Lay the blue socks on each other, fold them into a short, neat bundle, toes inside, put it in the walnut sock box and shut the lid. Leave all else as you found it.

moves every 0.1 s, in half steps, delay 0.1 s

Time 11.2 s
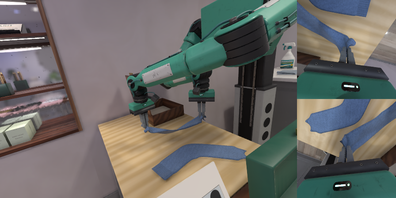C516 R558575400500600500407499538004e529540486 L486575391500600501417500444004e558497338

hold
hold
hold
hold
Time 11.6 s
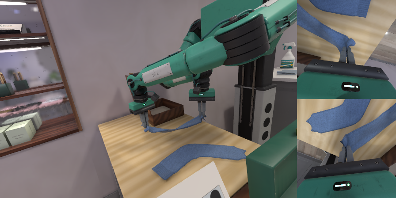C516 R557575400500600500407500538004e529540486 L486575392500600500417500444004e558497338

R502500502 L502498500
hold
R502500502
hold
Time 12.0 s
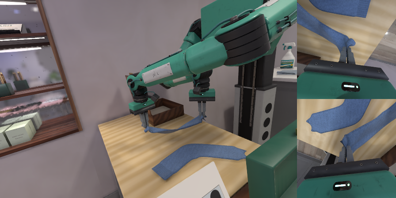C516 R557576400500600500407500538004e529540486 L486575391500600500417500444004e558497338

hold
hold
hold
R529500473500498500500e489482464 L529500471500498500500
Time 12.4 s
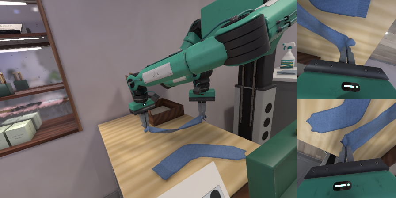C516 R557576400500600500407500538004e529540486 L486575391500600500417500444004e558497338

R556502448500496500500e498482430 L556502440
R568508434500496500500 L567508420500496500500
R562516436500496500500 L561514426500496500500
R544532444 L544530440
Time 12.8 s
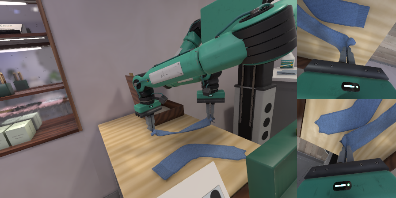C516 R569578388500600500406500535004e532539472 L498577378500600500419500442004e568497323

R526548453 L526548451
R515560459 L512560456
R509564460 L507564458500498500500
R511562460 L504562456e512522500
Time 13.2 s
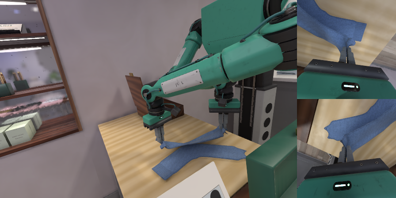C516 R573588379500600500406500535004e539541464 L501587369500600500419500442004e574502319

R513558460 L505558458
R511554462 L503552462
R509550468 L503552468
R505544478e529510483 L501544476
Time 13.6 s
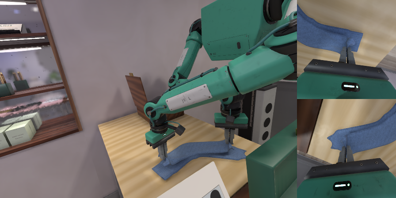C516 R575600371500600501406500535004e546542458 L502599360500600500419501441004e577507319

R502536486 L502536488
R502520494 L502520496
R502506500 L502506500
hold
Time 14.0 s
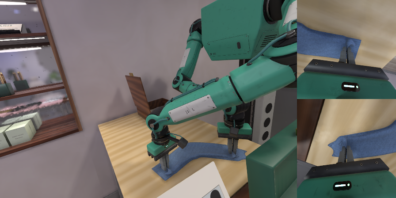C516 R576606368500600500406500535004e549544456 L502605357500600500419500441004e577509321

hold
hold
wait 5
R502502502500500500514 L500500500500500500514
R508502500 L496500496
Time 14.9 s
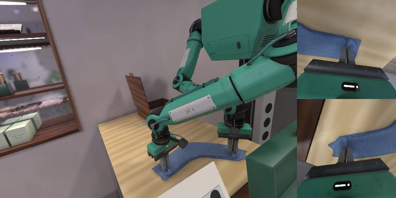C516 R576606367500600500406500535017e549544456 L502605357500600500419500441006e577509321

R514502498500500500519 L490500492500500500530
R520502497 L486500490
R520502497500500500518 L486500492500500500518
R520504497 L486500492
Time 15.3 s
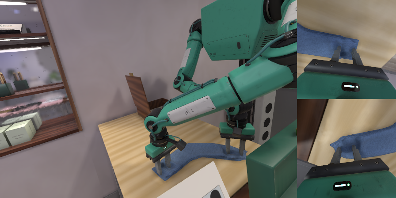C516 R579606366500600500406500535054e551544455 L499606354500600501419500441054e576509322

R516504497500500500496 L488496492
R508506504500500502500 L492480494
R500508508502500504490 L494464496
R492508512502500502490 L492456496
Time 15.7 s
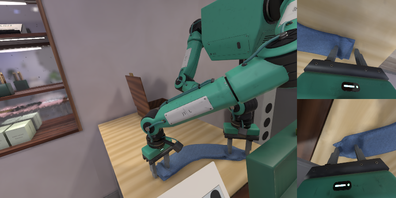C516 R580607366497600501406497534040e552544454 L497602353500600501419501441054e575508322

R488508512500500498490 L490454494e488476494
R484508513500500496490 L488454494
R484508513500500496490 L486456494
R482506513500502496490 L488458492
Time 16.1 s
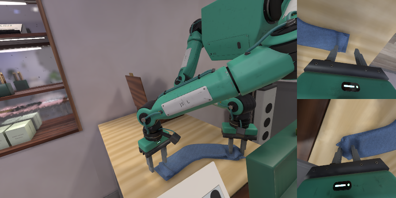C516 R578607367498600501406498534022e550544455 L495594352500600501419500441054e574503320

R482502511500500496490 L488458490
R475480515500496498490 L486466492
R467454517500492500495 L486476494
R461438517500488500500 L488484494
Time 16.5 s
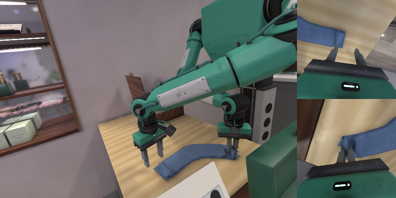C516 R573602369499600500405499532005e546543458 L492587349500600501419501441054e573500319

R459434517500486498500 L486484492
R453438522500486500500e449470518 L486484492
R445444524500484500500 L486484492
R437456522502482500490 L488486492
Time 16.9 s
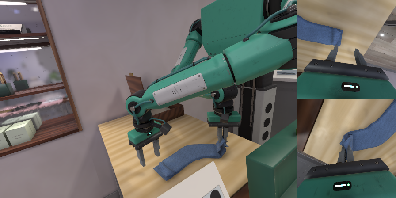C516 R564591373500600500403500523005e535537462 L489584348500600501419501441054e572499320

R433470520502480500500 L490488494
R430490514502478500500 L492492496
R428508507500478500500
R430524500500480500500 L500496502
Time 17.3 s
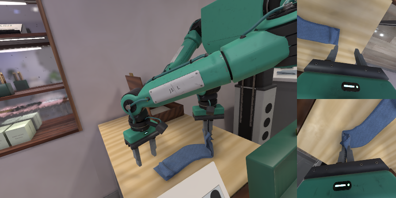C516 R548587376500600501400500506005e528532466 L486583346500600501419501441054e571498320

R434536496500482502500
R446544496500484500500
R456550498500486500500
R460552499498488500500
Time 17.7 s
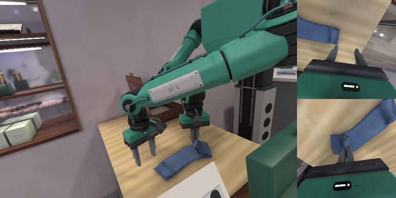C516 R537595375500600502400500496005e527531466 L486582346500600501419500441054e571498320

R464550499498490502511
R472530499500494502500
R482510501500496500519
R484498501
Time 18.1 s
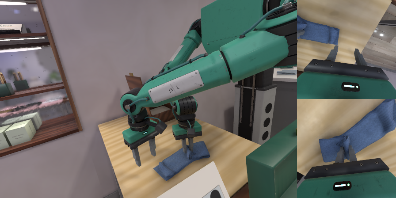C516 R530604374500600502401500490032e527531465 L486582346500600501419500441054e571498320

R486492502
R494464502
R506438502e478478503 L502500504
R532436501 L506502506
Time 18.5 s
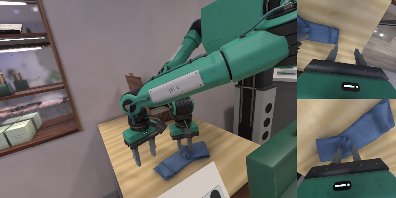C516 R528599374500600501401500489032e525528466 L486583346500600501419500441054e571498320

R560454502 L510506508
R584470503 L512510510
R598478503 L514512510
R604484502 L514512510e498502504
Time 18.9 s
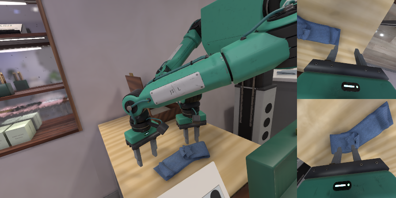C516 R544590374500600501401500490032e526530465 L488585347500600501419500441054e572499320

R604486502 L514512510
R602486504498500500500 L512510512
R604486504 L514512512
R602484504e529516475 L514512512
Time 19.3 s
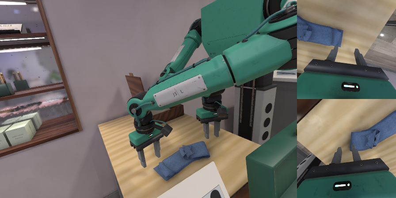C516 R565587374500600500401500490032e533534462 L491588349500600501419500441054e573500320

R604484502e533514469 L514514512
R602484502 L514514512
R602484502 L514512512
R602484504 L514512512
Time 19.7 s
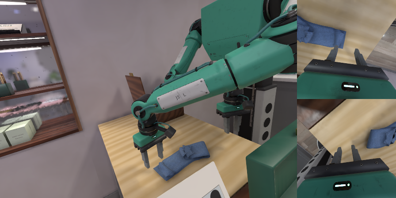C516 R584584374500600500401500489032e541538455 L493591351500600501419500441054e574502319

R596486505 L514510512
R562490504 L508506508
hold
R502498502
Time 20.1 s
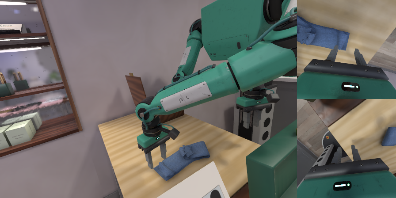C516 R600582375500600500401500490032e548540451 L496593352500600501419500441054e575503319

L500498504
hold
hold
R502498504
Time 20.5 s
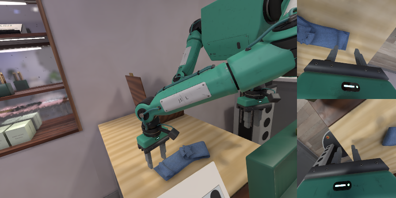C516 R599582375500600500401500490032e548540451 L495593352500600501419500441054e575503319

L502496504
hold
R500498504
hold
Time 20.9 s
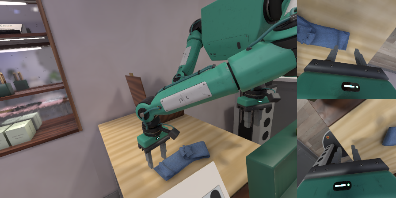C516 R600582375500600500401500490032e548540451 L496593353500600501419500441054e575503319

hold
L514532506502500498500
L524564509502500496500
L524570509502500494500
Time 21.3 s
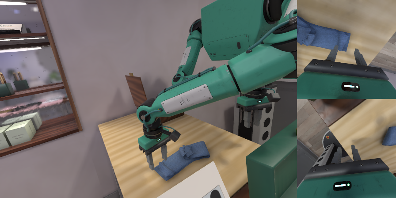C516 R600582375500600500401500490032e548540451 L498600353502600502419502441054e575506320

L512550506502500498496
L508526506
L510508508500500500483e498500504
L512502510498500500500
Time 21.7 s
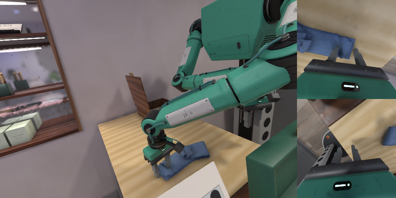C516 R600582375500600500401500490032e548540451 L500606354503600503419504441034e576510322

L512502508496500502483
L514502510
L514502510498500504492
L516502511498500504492
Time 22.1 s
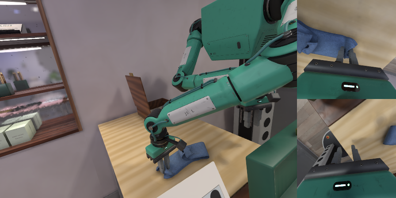C516 R600582375500600500401500490032e548540451 L502606356502600501419502441009e577509321

L518498511
L525476517498504500500
L531450523498510500500
L535432527498512502500
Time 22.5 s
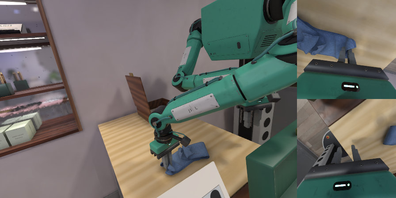C516 R599582375500600500401500490032e548540451 L507601359500600500417500444008e579507317

L541432529500512500500
L545438532500514500500e511468474
L549444536500516498500e507468478
L557452540500518498500
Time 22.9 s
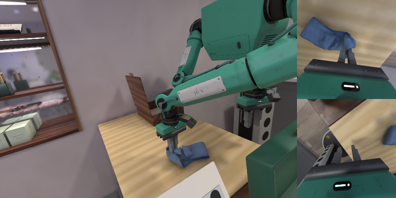C516 R600582375500600500401500490032e548540451 L516589365500600500412500452008e582500311

L563462540500518498500
L569484536500520500500
L573504527500520500500
L575522521500518498500
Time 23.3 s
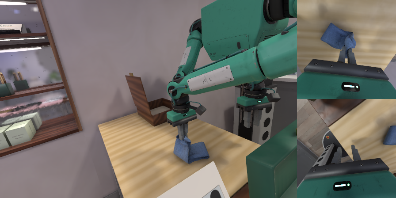C516 R600582375500600500401500490032e548540451 L531585373500600500406500466008e587499307

L571532518500518498500
L561544514500516500500e518518495
L552548512500514500500
L546552510500512500500
